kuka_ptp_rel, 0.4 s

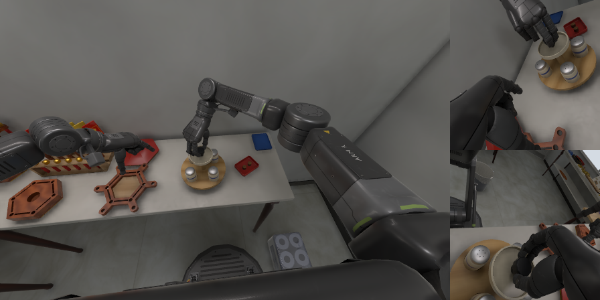R joints 80 3 -86 49 117 -87 -93, 474 48 171, 0 0 -100, -73 68 0, 24, tips 15 28 125, 23 67 125, 6 67 125, -10 43 56, -22 42 50. L joints 81 73 -88 117 82 -47 2, 425 259 203, 0 0 -100, -74 67 0, 72, tips 15 12 123, 16 -106 124, 7 -44 74, -10 -40 66, -22 -39 60. Torso joints 348. Base. Head -6 50. Camera 73 -5 655, 63 -7 -78, -10 -99 0

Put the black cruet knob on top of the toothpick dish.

R: PTP_REL {A1 0.28, A2 11.01, A3 -2.34, A4 19.19, A5 -3.22, A6 20.69, A7 30.13}
R: GRIP(9.0)
L: PTP_REL {A1 0.14, A2 -0.01, A3 0.08, A4 0.05, A5 0.07, A6 -0.17, A7 0.05}
L: GRIP(71.8)
SET_torso({t1 -1.0})
